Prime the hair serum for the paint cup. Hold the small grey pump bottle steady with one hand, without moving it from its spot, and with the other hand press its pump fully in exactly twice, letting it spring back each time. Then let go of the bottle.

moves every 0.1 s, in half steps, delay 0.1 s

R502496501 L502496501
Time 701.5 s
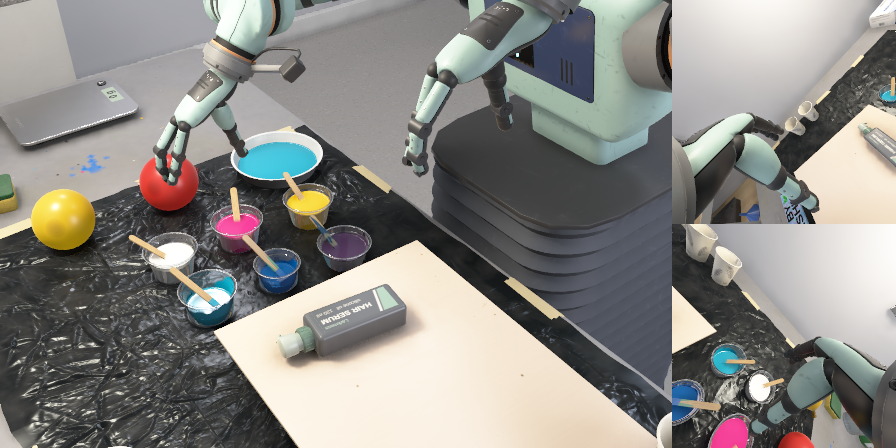C537 R459630454500600500417500444080t513490603i518589604m503590605e463607538 L526584389500600501583500556081t513510603i518411604m503410605e606566366

Rt506503501i500503499m500501500
Rt531522501i501508497m500508499
Rt549548489i503521488m500519496
Rt544570472i504527481m500530487
Rt511577460i504523481m500529483
Rt488557467i502514486m500516489
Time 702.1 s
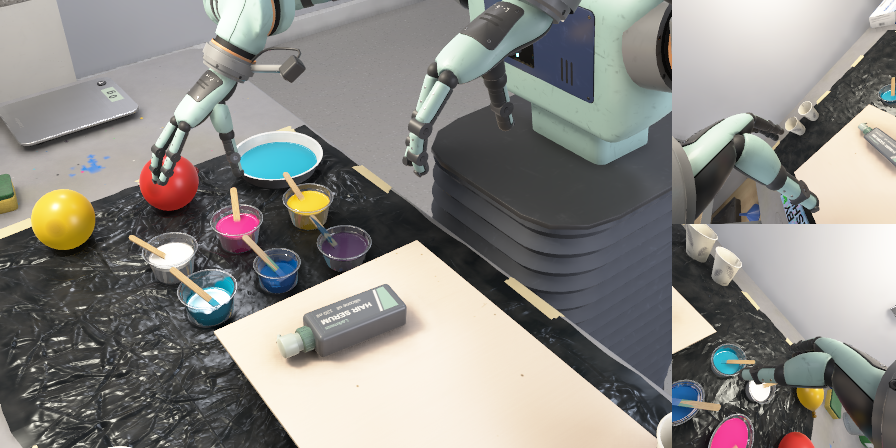C537 R459630454500600500417500444066t561529596i520607595m503608601e463607537 L526584389500600501583500557081t513510603i518411604m503410605e606566366

Rt483529484i501503497m500508493
Rt490508497i499499501
Rt496495505i494480516m500484510
Rt492482510i492451523m500439513
Rt483471509i494433517m501415486
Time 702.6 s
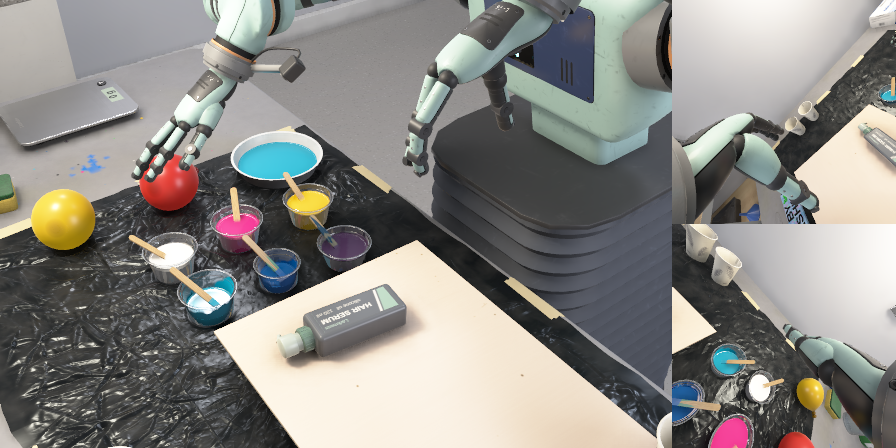C537 R459630454500600500417500444023t551583566i520614589m503623591e463607537 L526584389500600501583500557081t513510603i518411604m503410605e606566366

Rt473463500i497445507m502431463
Rt475469494m502468461
Rt483480493i500488498
Rt492490498m500499493
Rt498497499i500499500 Lm500501500
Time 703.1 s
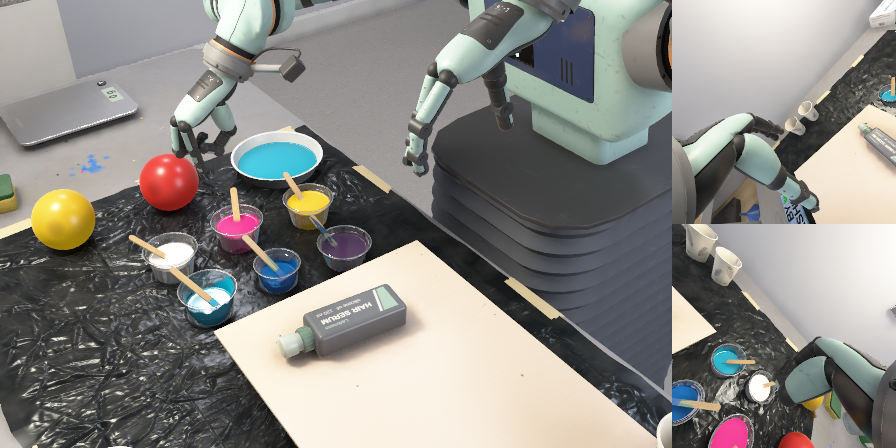C537 R459630454500600500417500444000t522541570i514546606m505537565e463607537 L526584389500600501583500557081t513510603i518411604m503410605e606566366

R502500497500496500500t498498499i501495499 L498504506497506501500t500495501i500505501m500505500
R505502489500488500500 L496514509494514501500
R508504477500482500500 L488526514492524502500i500505501m500505500
R512506465500476500500 L483538518489530502500t500495501m500501500
R512506457499474502500 L479544520488534504500t500491501i500505501m500502500
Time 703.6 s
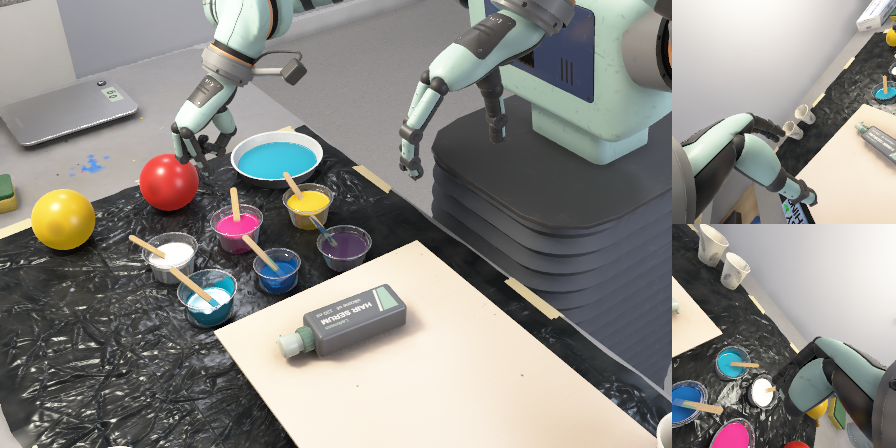C537 R460631451500600500422500437000t518538568i515541605m505537562e463609535 L525588390499600497588502547077t513506604i518416605m503415605e606569365

R513506456497474501500 L478546522488534504500t500499500i500501500m500501500
R513504456498472499500 L479546524488534504500
R512502457500472500500 L478546526489536505500i500498499
R510502456499474502500 L476546525489536505500
R511504455497474501500 L477546523488534504500i500499500
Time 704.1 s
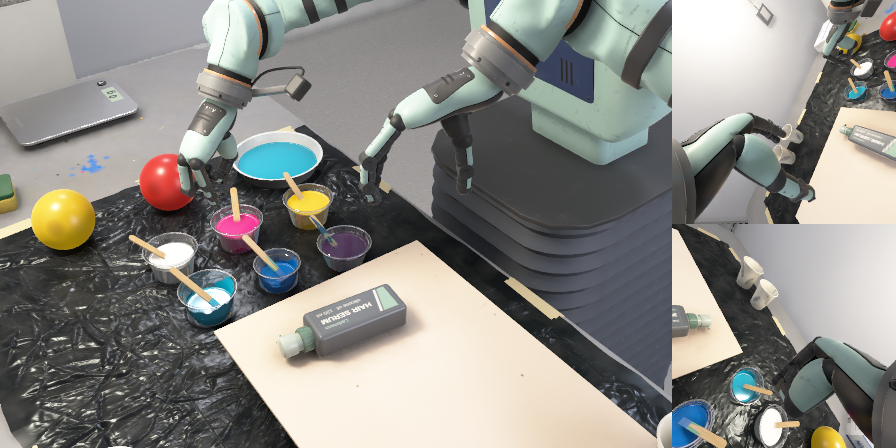C537 R462633438500600501441501419000t517538568i515540605m505537562e465613527 L518601395493599486598509515073t513503605i518418606m504417605e602580363

R511504455498474499500 L477546523488534504500t500501500
R510502456500474500500 L477544523488534504500
R512502457499474502500 L477546523488534504500
R513504456497472501500 L478546522488534504500e482562505
R513504456498472499500 L480546523488534504500
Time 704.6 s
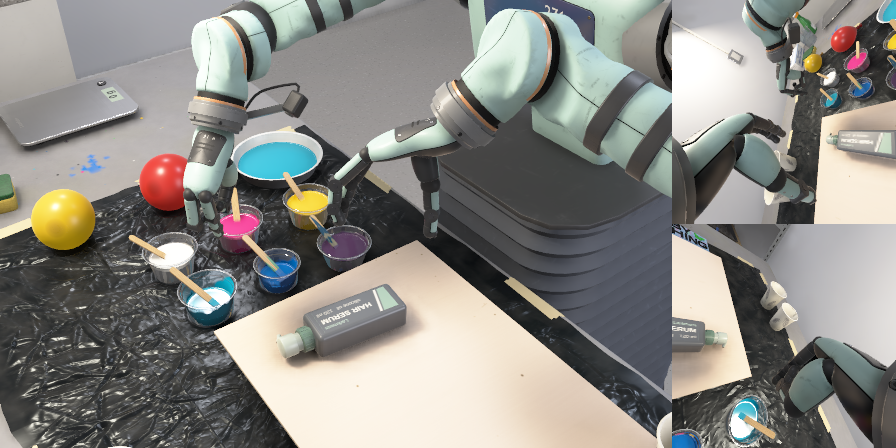C537 R465635425500600501464501407000t517538568i515540605m505537562e468614516 L511615401484596478597512481075t513505605i518417605m504417605e598594363

R512504457498474499500 L480546523488534504500
R512504457497474501500 L478548522488534504500
R512506457499474502500 L480548523488534504500
R513508458499474502500 L481548521488536504500
R515512460498474499500 L482550519488536504500
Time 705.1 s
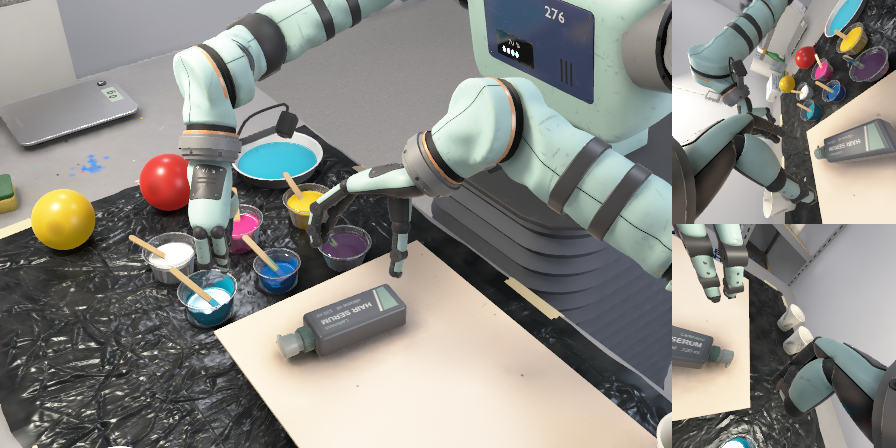C537 R468637412500600500489500401000t517538568i515540605m505537562e472614505 L504629407473593474585511449075t513505605i518417605m504417605e594608365

R516516462498474499500 L483550518486534503500
R516520465499474502500 L484550516486534503500
R518524473499474502500 L488550514488534504500
R520528485499474502500 L493548510488534504500
R516524494498476499500 L497538508488532504500
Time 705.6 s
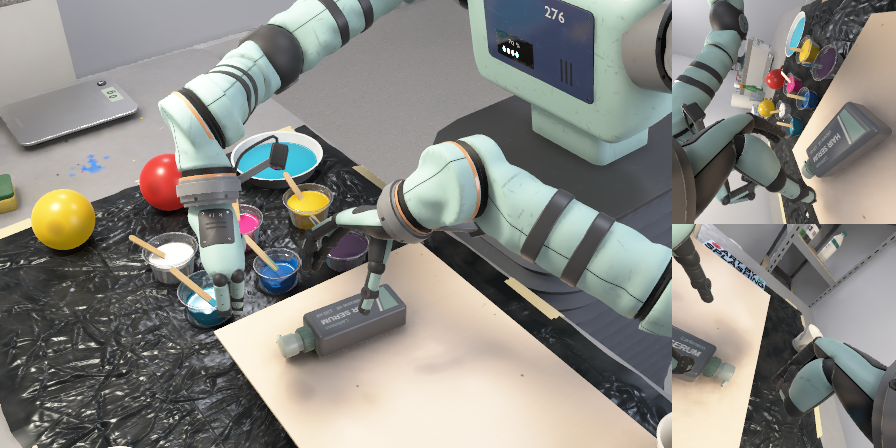C537 R472643401500600500515500401000t517538568i515540605m505537562e478614494 L499644411461588474563505422075t513505605i518417605m504417605e592618369

R511516502498480499500 L499526504491526503500
R507508504499488502500 L499514504494516501500
hold
R502498504500500500500
hold
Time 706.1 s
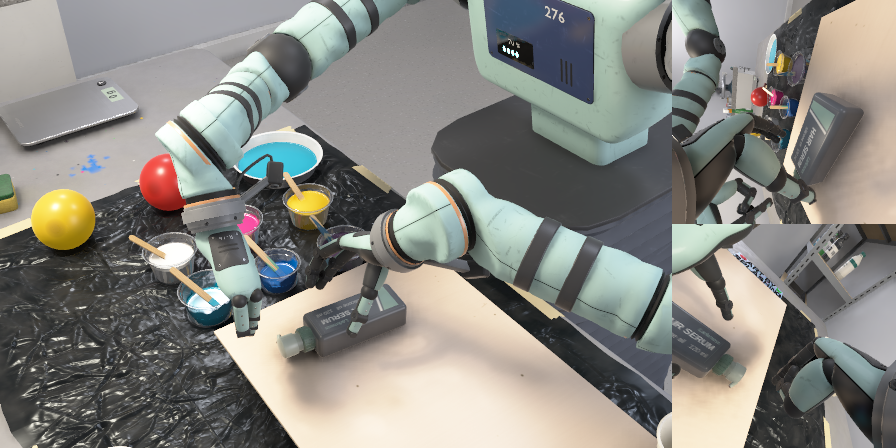C537 R475648400500600500530500405000t517538568i515540605m505537562e480616492 L498651411454586477546500411075t513505605i518417605m504417605e592620370

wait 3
R501494506 L502494504
hold
R501494506
L501496503
hold
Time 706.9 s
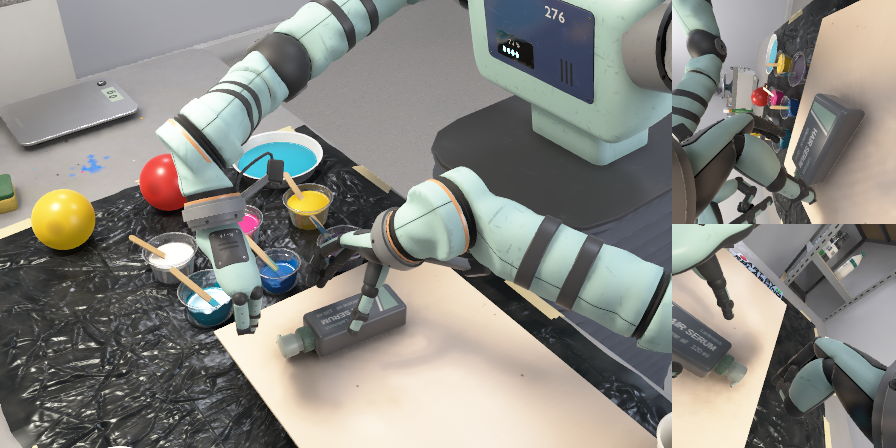C537 R475648400500600500530500405000t517538568i515540605m505537562e480616492 L498651412455586477546500411075t513505605i518417605m504417605e592620369

hold
R503498502 L501504503
R505502503 L502516504
R507504507 L502526504
R507504507 L503530502e506528513
R507504504 L503526502499502502500e507524512
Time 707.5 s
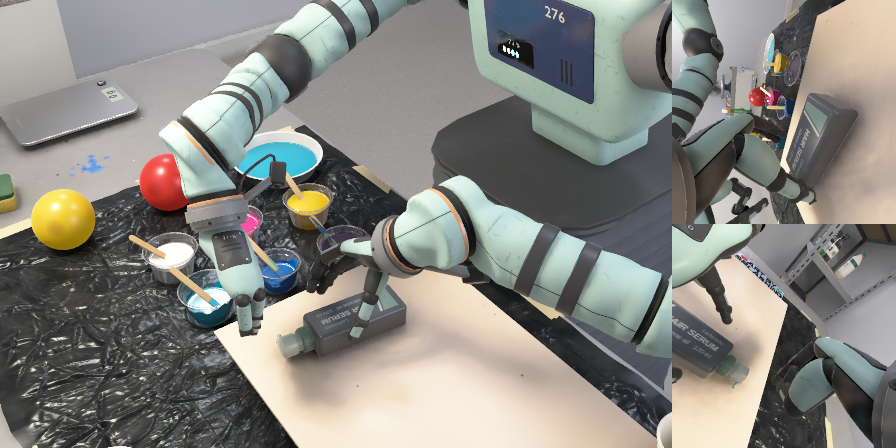C537 R476649401500600500530500405000t517538568i515540605m505537562e480617493 L498654412455586477546500411075t513505605i518417605m504417605e593622370

R507502504 L502518504
L501508503
hold
hold
R502498504 Lt500498500i500502500m500502500
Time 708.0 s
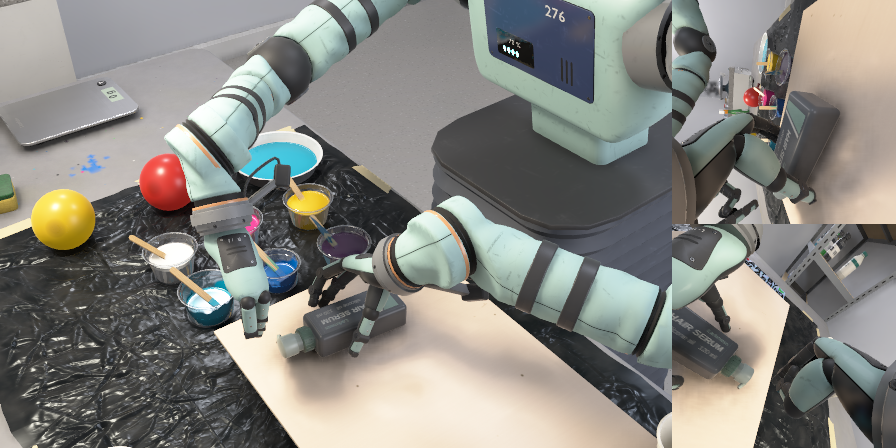C537 R477650401500600500530500405000t517538568i515540605m505537562e480618494 L499659412454586477545500411075t513505605i518417605m504417605e594625372

R502500504 Lt500495500i500504500m500505500
R502504504 Li500504500m500505500
R502508504 Lt500496500i500504500m500505500
R502508504 Lt500496500i500504500m500505500
R502508504 Lt500496500i500504500m500505500
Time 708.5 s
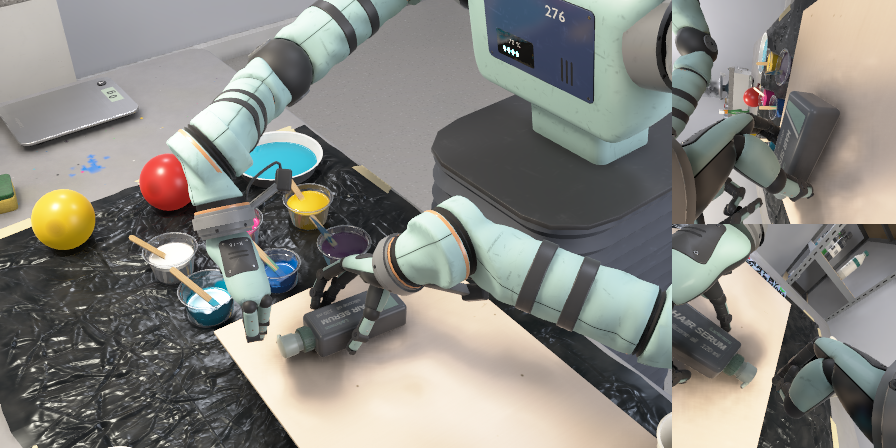C537 R477652401500600500530500405000t517538568i515540605m505537562e481619494 L499659412454586477545500411064t513499605i518422606m504422605e594625372

R502508504 Lt500496500i500504500m500505500
R502508504 Lt500496500i500504500m500505500
R502508504 Lt500496500i500504500m500505500
R502508504 Lt500496500i500504500m500505500
R503508502 Lt500496500i500504500m500505500
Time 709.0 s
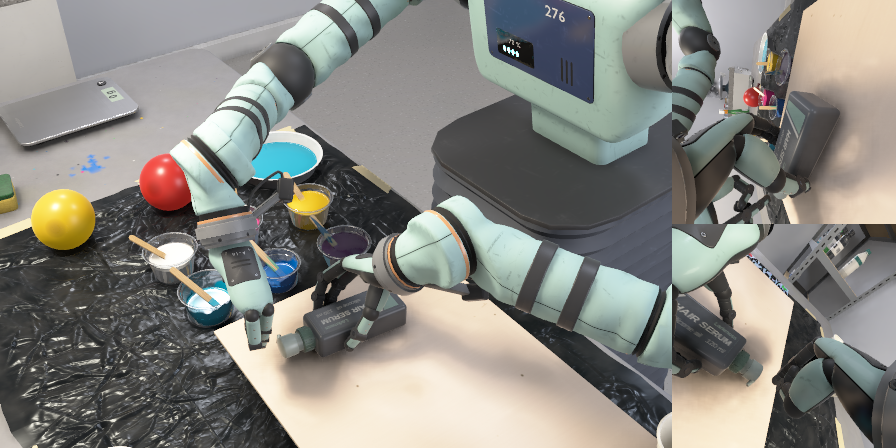C537 R477655401500600500530500405000t517538568i515540605m505537562e481620494 L499659412454586477545500411052t513494605i518428606m504430605e594625372

R503508502 Lt500496500i500504500m500505500
R504508505 Lt500501500i500505500m499500500
R504508505 Li500505500m500499500
R502506504 Lt500495500i500503500m500502500
R504506505 Lt501480498i500509499m500507499
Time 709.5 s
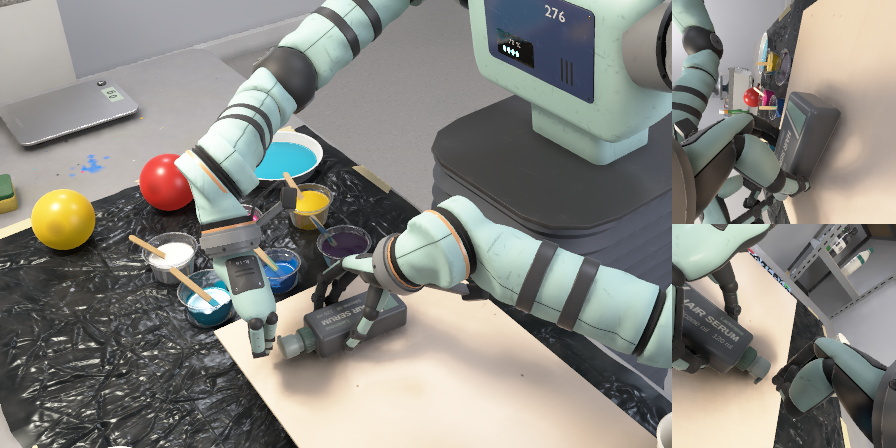C537 R478658402500600500530500405000t517538568i515540605m505537562e482622495 L499659412454586477545500411049t513494605i518433606m503432605e594625372

R504504505 Lt502468493i500517496m500511497
R502500504500502500500 Lt502466491i499520495m500511497
Lt502466491i499522495m501514497
R501498503
Li500522495
hold
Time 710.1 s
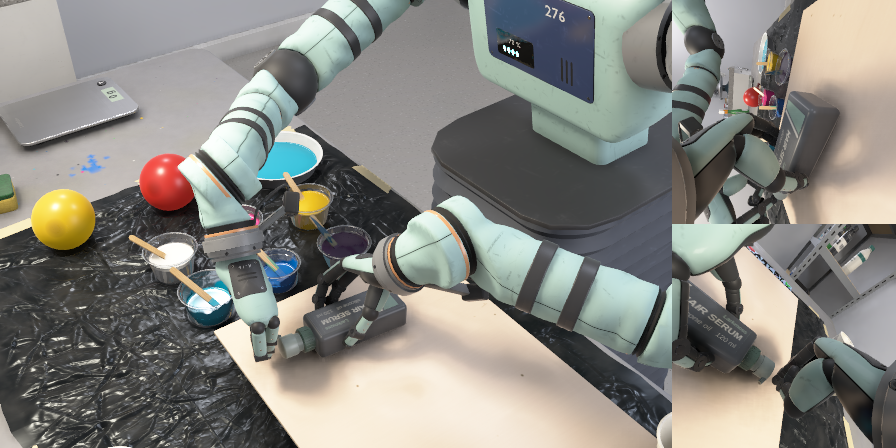C537 R478660402500600500529500404000t517538568i515540605m505537562e482623495 L499659412454586477545500411044t513490605i517434605m504433606e594625372

R502496504
R508496506
R513496509
R518496512
R520498513
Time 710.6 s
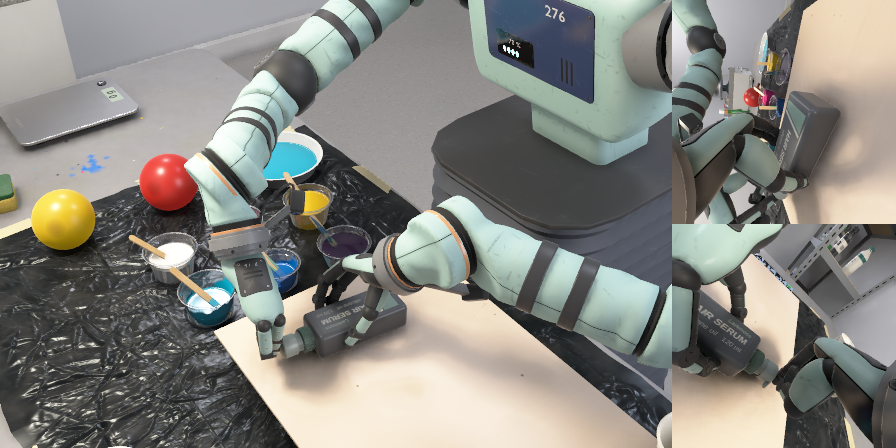C537 R480660403500600500529500404000t517538568i515540605m505537562e482624496 L499659412454586477545500411044t513490605i518434605m504433606e594625372

R519498511i500499500 L497498501
R518498509 L494498498
R514498507
R511498505 L494498498
Ri501496499
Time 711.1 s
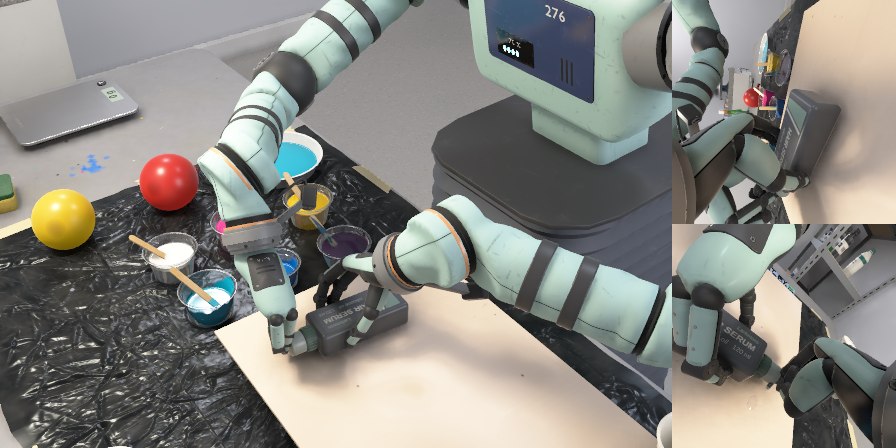C537 R483660405500600500529500404000t517538568i514543605m505537562e481625498 L499659412454586477545500411044t515490605i519434605m505434606e594625372

R509498504500498500500i501495498 L493498496
hold
hold
hold
Ri501494498
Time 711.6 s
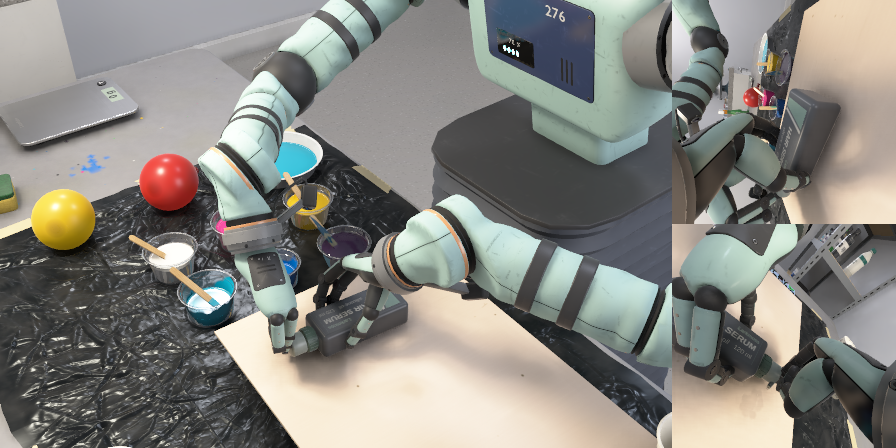C537 R483660405500600500529500404000t517538568i514544605m505537562e481625498 L499659412454586477545500411044t516490605i519434605m505434606e594625372

Ri501493498
hold
R506498502 L496498499t497466491
R502498501i501491497 L498498499
R496498499i502491497 L498498499
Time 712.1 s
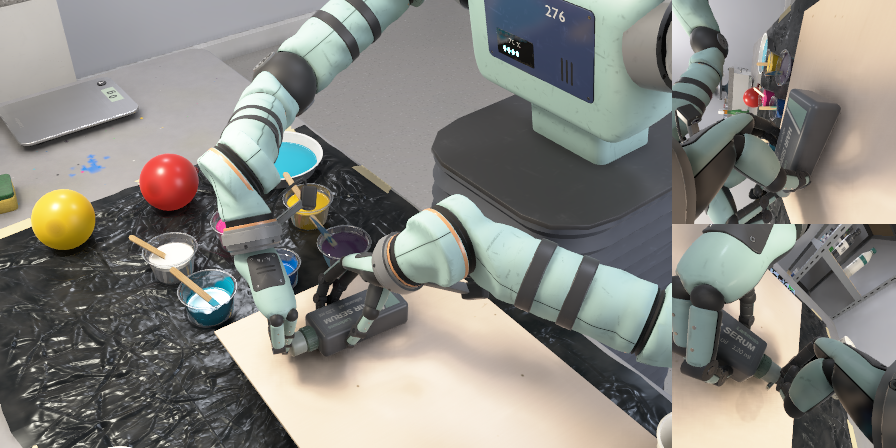C537 R483660404500600500529500404000t517538568i514542605m505537562e481625498 L499659412454586477545500411044t516490605i519434605m505434606e594625372

R491498496i502491497 L498498499
R489498495 L500498500
R491496496
R492496497
R496496499
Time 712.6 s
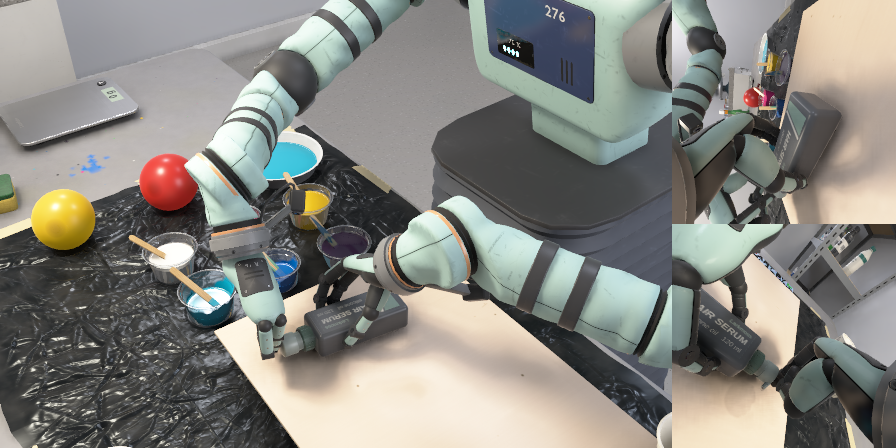C537 R480660403500600500529500404000t517537567i516536603m505537562e482624496 L499659412454586477545500411044t512490605i518434605m504433606e594625372

R501496503i499502501 Lt503467491m500514496
R507496507i499503501
R512498511
R517498511i499502501 L499498502
R518496509 L497496501
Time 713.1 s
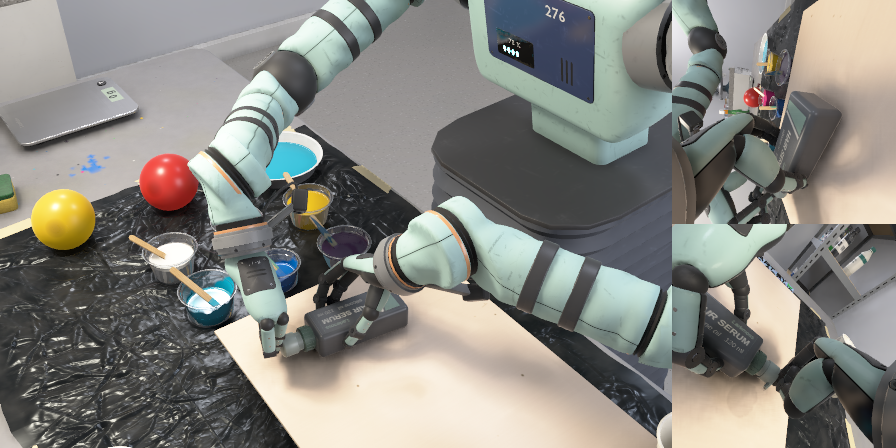C537 R481660403500600500529500404000t517537567i515538604m505537562e482624497 L499659412454586477545501411044t512490605i518434605m504433606e594625372

R518496509i500502501 L496496499
R516498508 L494498498
R513500506 L494498498
R511500505i500497499
hold
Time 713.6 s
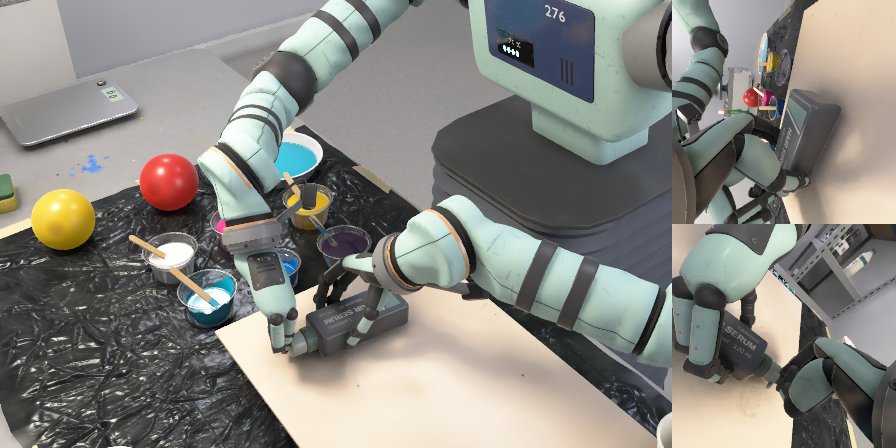C537 R483659405500600500529500404000t517537567i514543606m505537562e481625498 L499659412454586477545500411044t515490605i519434605m505434605e594625372

Ri501496499
Ri501495498
hold
Ri501495498
Ri501492497
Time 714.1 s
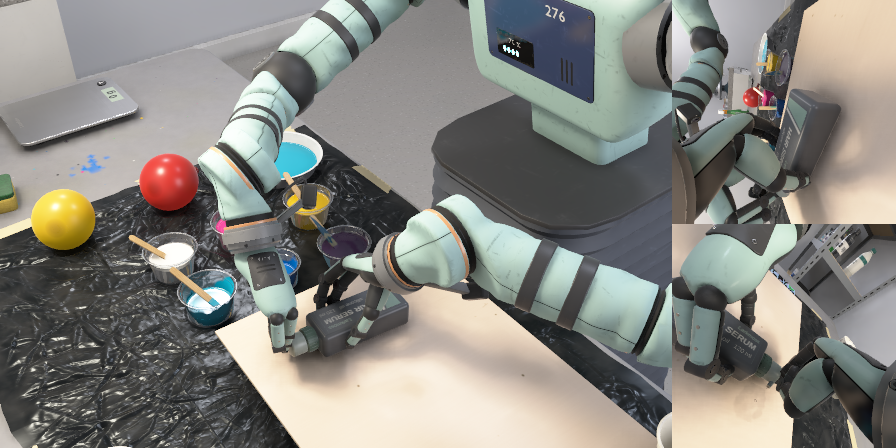C537 R483659405500600500529500404000t517537567i514543605m505537562e481625498 L499659412454586477545500411044t516490605i519434605m505434605e594625372

Ri501494498
Ri501493498
R506498502
R501498498 L496498499
R493500496i501492497 L498498499t497466491m499513497
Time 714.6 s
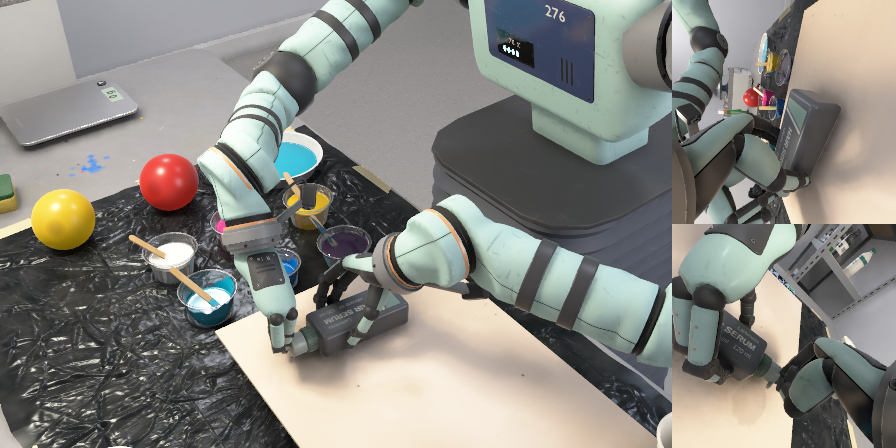C537 R483659405500600500529500404000t517537567i514542605m505537562e481625498 L499659412454586477545500411044t516490605i519434605m505434605e594625372

R487498494 L500498500
R484498494
R484498494
R491496496i500500501
Ri499504502 Lt503467491
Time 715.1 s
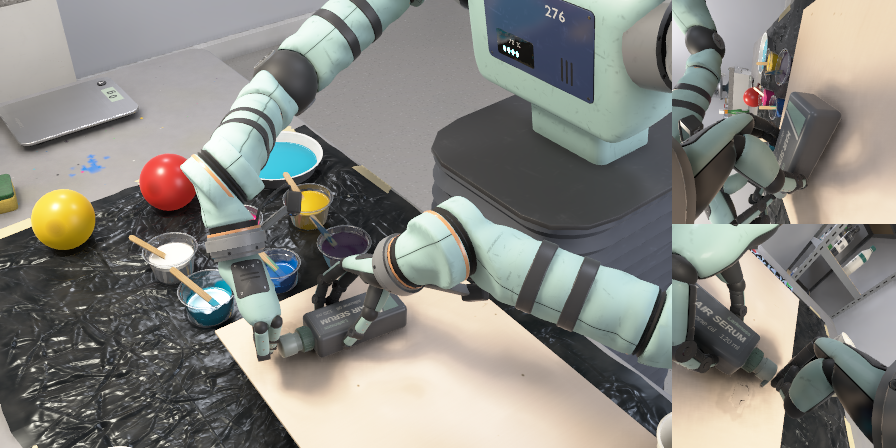C537 R479660402500600500529500404000t517537567i515535603m505537562e482623496 L499659412454586477545500411044t511490605i518434605m503433606e594625372

R501496503
hold
Ri500502501
R501496503 Lt503473494i499517496m500511497
R498486503 Lt501489499i500507499m500504499
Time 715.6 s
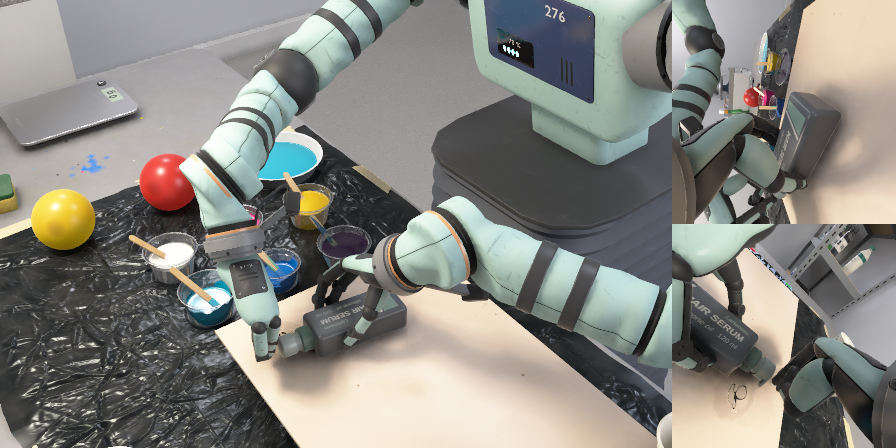C537 R479660402500600500529500404000t517537567i515540605m505537562e482623495 L499659412454586477545500411044t511490605i518434605m503433606e594625372

R494472501 Lt500501500i500499500m500499500
R489456505
R483444510 L501496503t499501500i500498500m500498500
R480440523 L501482503501500496500t500501500i500498500m500498500
R479442532 L502464501504500491500t500505499i500495500m500495500
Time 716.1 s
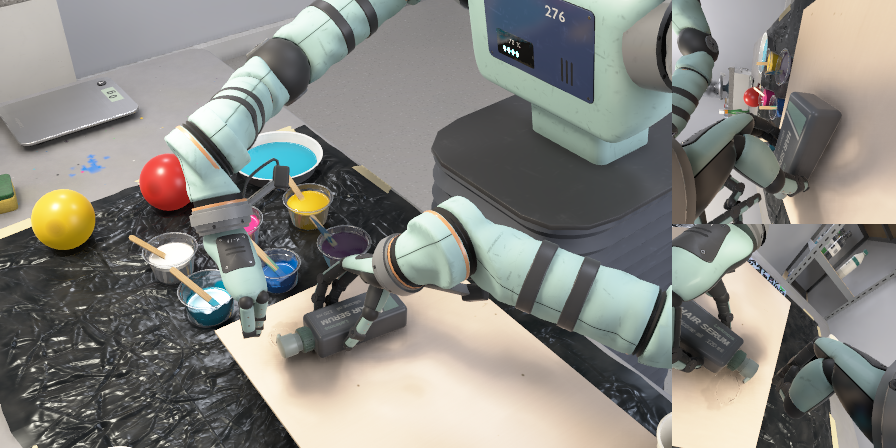C537 R475650403500600500529500404000t517537567i515540605m505537562e480619495 L499659412454586477545500411049t512493605i518432605m503431606e594625372

R479448539 L501440498506500487500t501508500i500490500m500490500
R477452545 L501424491507500486500t501512500i500486500m500486500
R477456549 L507422476508500484500t501513499i500485499m500484499
R479458549 L513426463509500482500t501510499
R480460544 L517436453508500484500i500494499
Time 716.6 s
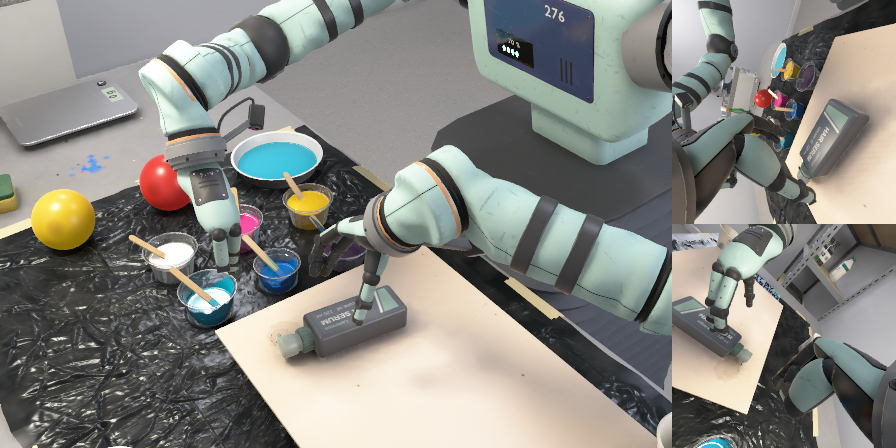C537 R469637415500600500529500404000t517537567i515540605m505537562e472614504 L500642408466592483545500411079t513506604i518415605m503415605e590612367

R480460540 L517448449508500484500m500497500
R486468532 L514460461507500486500
R491476520 L508468477505500489500
R495486511 L504482491
L501492498
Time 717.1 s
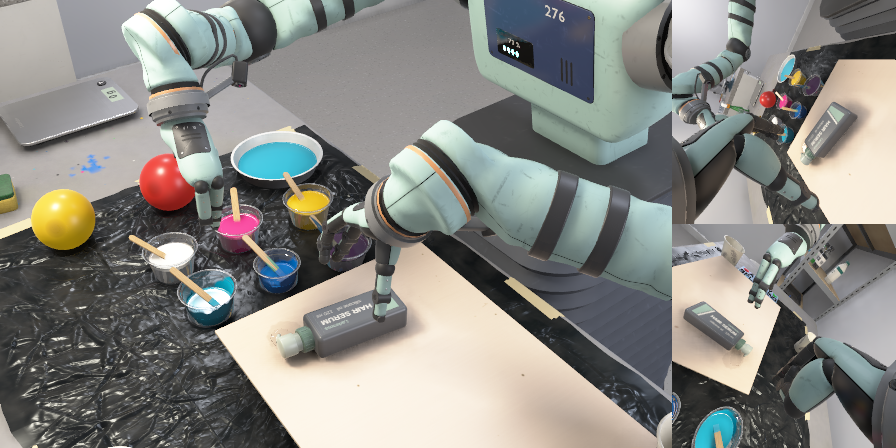C537 R465629423500600500529500404000t517537567i515540605m505537562e468610511 L504630397478597489545501411081t513510603i518411604m503410605e592601364

hold
hold
hold
hold
L501498503501500498500
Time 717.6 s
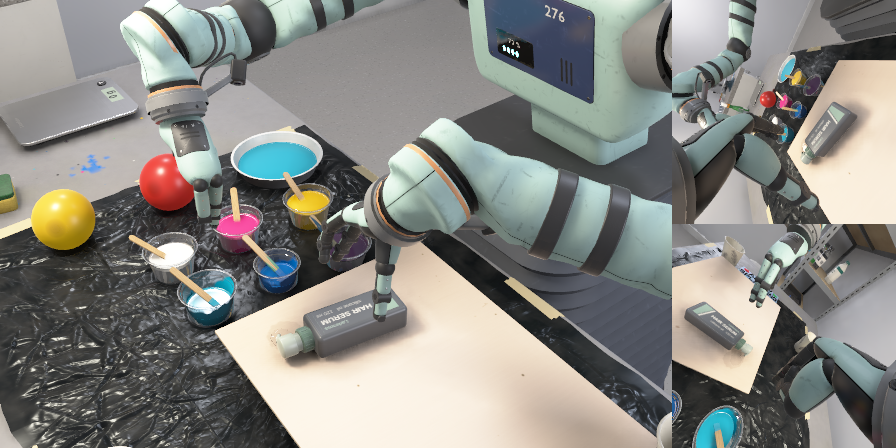C537 R464629423500600500529500404000t517537567i515540605m505537562e468610511 L504630397478597489545500411081t513510603i518411604m503410605e591600364

hold
hold
hold
hold
hold
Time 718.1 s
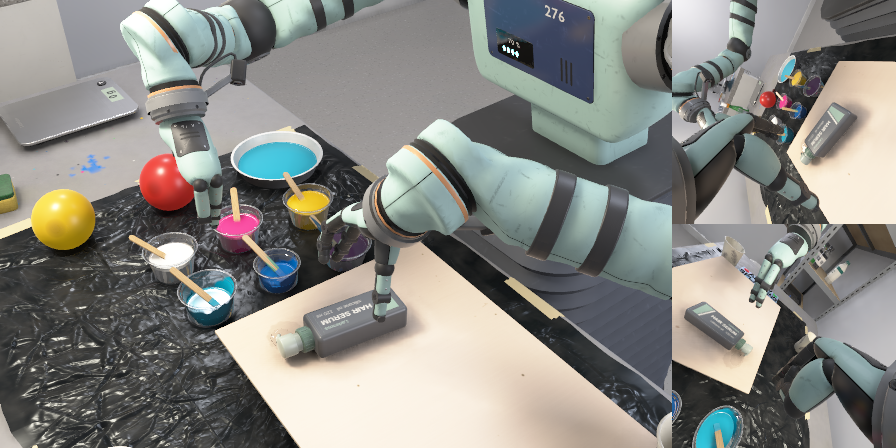C537 R464629423500600500529500404000t517537567i515540605m505537562e468610511 L504630397479597490545500411081t513510603i518411604m503410605e591600364

hold
hold
hold
hold
hold
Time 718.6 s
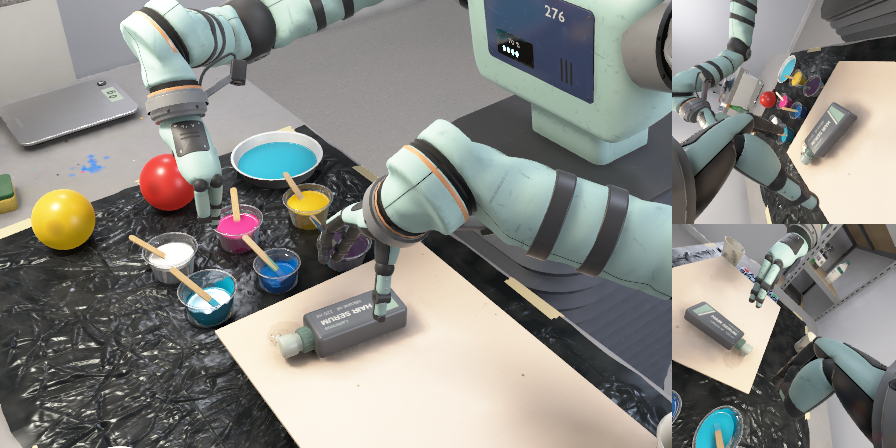C537 R464629423500600500529500404000t517537567i515540605m505537562e468610511 L504630397479597490545500411081t513510603i518411604m503410605e591600364

hold
hold
hold
hold
hold
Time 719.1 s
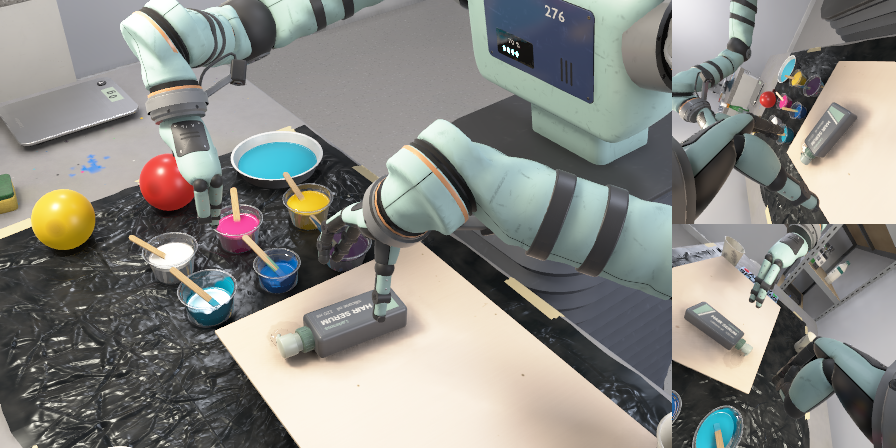C537 R464629423500600500529500404000t517537567i515540605m505537562e468610511 L504630397479597490545500411081t513510603i518411604m503410605e591600364

done
